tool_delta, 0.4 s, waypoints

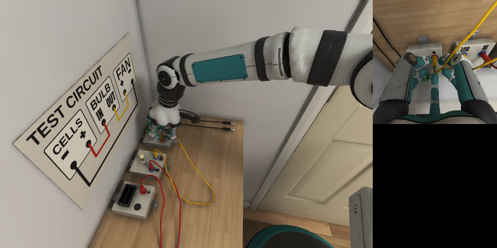R -91 517 460, -22 97 5, -92 -19 -33, 33, tips 0 -25 147, 23 -8 146, 14 19 146, -14 19 146, -23 -8 146. Camera 1452, -1 72 69, 100 1 0

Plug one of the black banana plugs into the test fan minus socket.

R496498450501502494502t500500500i501500500m500500500r500501500l500500500
